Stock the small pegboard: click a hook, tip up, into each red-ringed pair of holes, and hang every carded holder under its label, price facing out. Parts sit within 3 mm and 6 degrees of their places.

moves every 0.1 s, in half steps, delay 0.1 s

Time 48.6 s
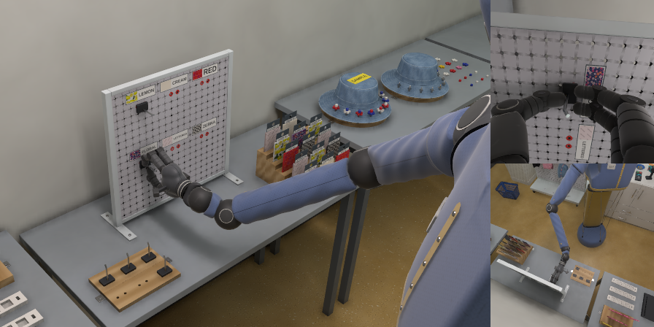C534 R436773656431502572498400501014t500477658i515514659m485513659e598729595

R548496449t500491501i500512501m500512501e535500507
R558500436t500495500i500511501m500512500e545504505
R559502429495502496500t500499499i500507500m500507500e548506504
R548506426491502493500e543502506
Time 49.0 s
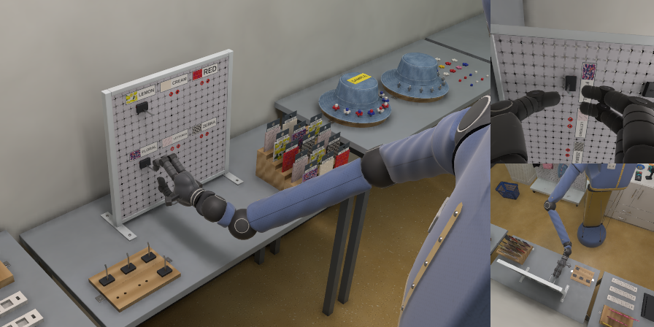C534 R447774644431504572496400503035t500469659i515526660m485526660e608728597

R533512429484500485500t500502500e534496509
R516518431479500478500e525490510
R508518435475500477500t500501500e518488509
R503520438473500476500
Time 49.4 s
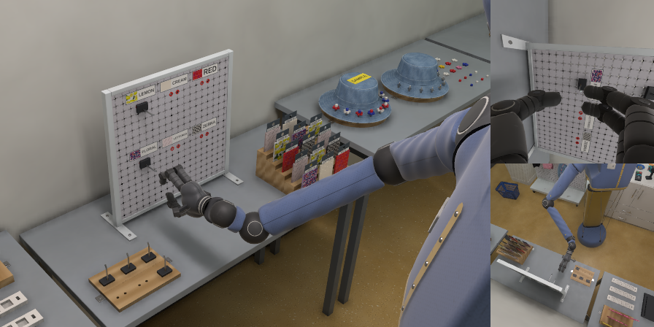C534 R452778629433525570483403518034t500471659i515527660m485527660e615727599

R502520440473500473500
R502518440473500473500
R502516443474498475500
R502518443473498473500
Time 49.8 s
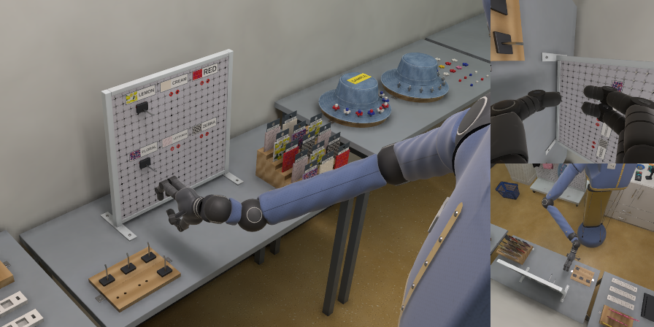C534 R452784618440548564467412534034t500471659i515527660m485527660e616727599

R501518444473500476500
R501518444473500476500
R501516450475500477500e476592402
R502514456479500481500e463580405
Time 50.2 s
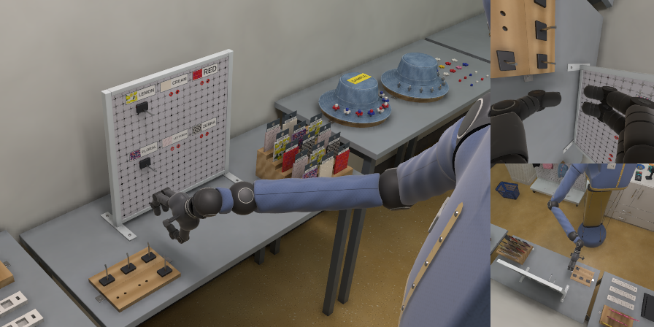C534 R453789605450569552452428550034t500471659i515527660m485527660e616740587

R500514462482498481500e451574397
R500516462482498481500
R498512460484500482500
R497512459482502481500
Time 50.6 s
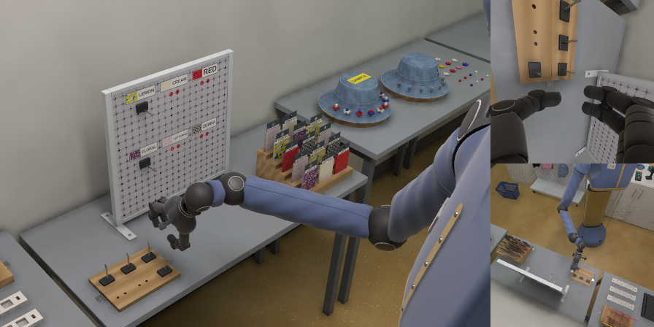C534 R454794596461584539442445560034t500471659i515527660m485527660e604760558

R496516463482502481500
R496518466482500481500
R497524475481500479500
R495536483477500477500
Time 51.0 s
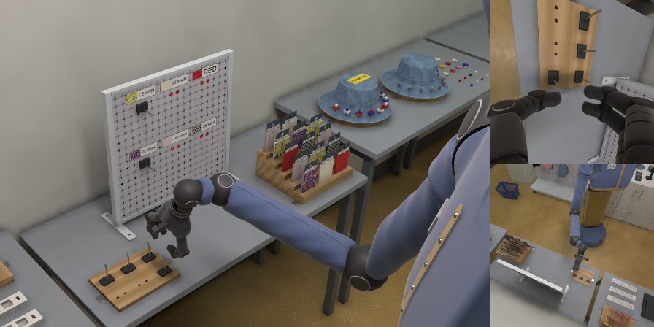C534 R454800590474593525436464567034t500471659i515527660m485527660e585768530

R493542492477500474500
R492544497477500474500
R492540497479500475500
R494532498482500481500
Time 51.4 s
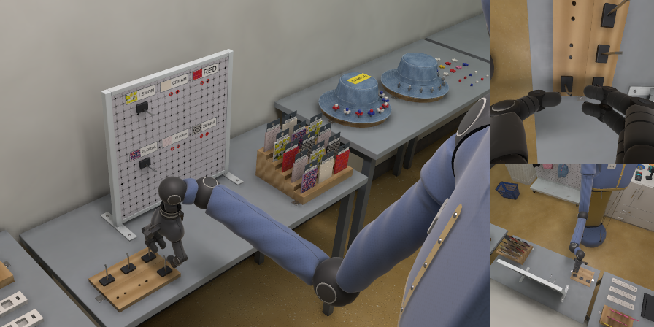C534 R454811588492599507431489572034t500471659i515527660m485527660e565763520

R496520499488500486500
R498510499493500489500
R498502499
hold
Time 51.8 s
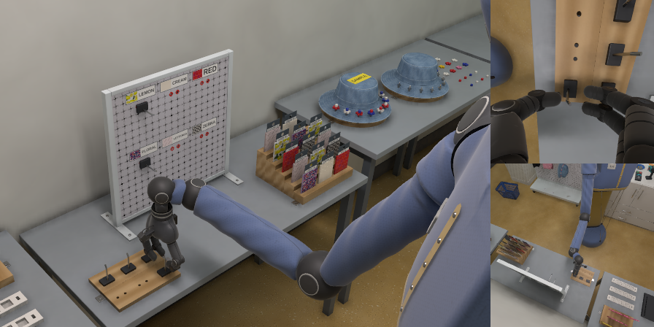C534 R454815588500600500431500572034t500471659i515527660m485527660e559759521

R501496498500500500500
hold
hold
hold
hold
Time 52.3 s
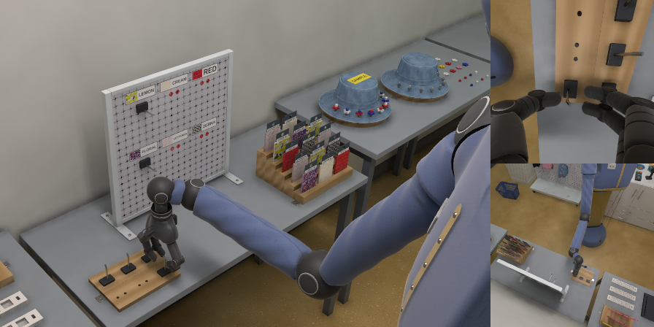C534 R454815588500600500431500572034t500471659i515527660m485527660e558759521

hold
R501506496
R501518496
R502526497500502500500
R502526497
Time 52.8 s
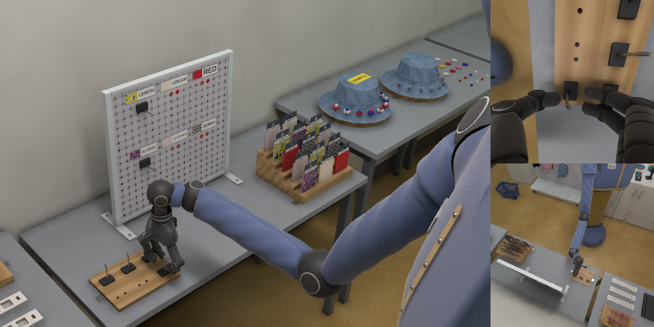C534 R454819588500600500431500572034t500471659i515527660m485527660e560759523

R502520497
R501514498
hold
hold
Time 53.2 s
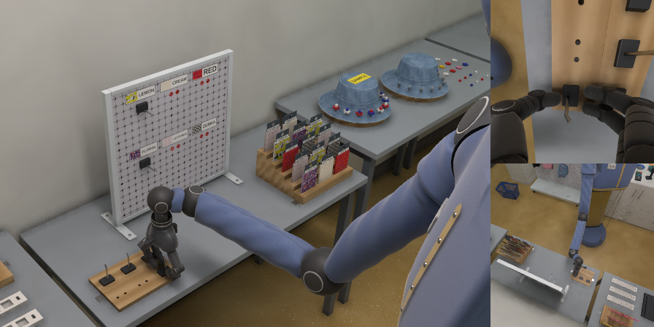C534 R454823588500600500431500573034t500471659i515527660m485527660e561760525

R501496496t500504500i500496500m500496500
Rt500505500i500495500m500495500
Ri500495500m500495500
Rt500503500i500495500m500495500
